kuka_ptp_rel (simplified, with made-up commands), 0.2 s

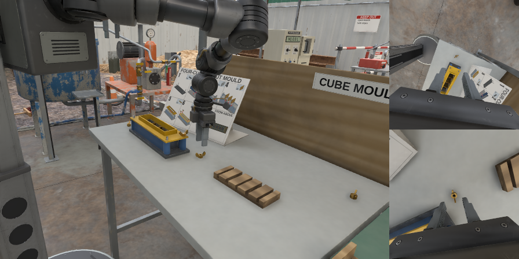R joints 83 46 -116 109 -61 -15 0, 434 -331 891, 0 0 -100, -50 -87 0, 40. L joints 141 21 -128 120 -53 33 -91, 447 180 1234, 0 0 -100, 100 -8 0, 40. Torso joints 855. Base. Camera -309 -849 1277, 75 56 -36, 61 -79 4

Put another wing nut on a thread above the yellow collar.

R: PTP_REL {A1 -2.29, A2 -0.58, A3 -0.24, A4 -2.45, A5 1.98, A6 -0.81, A7 -1.97}
L: PTP_REL {A1 -0.06, A2 -0.17, A3 0.03, A4 -0.16, A5 0.00, A6 0.07, A7 0.02}
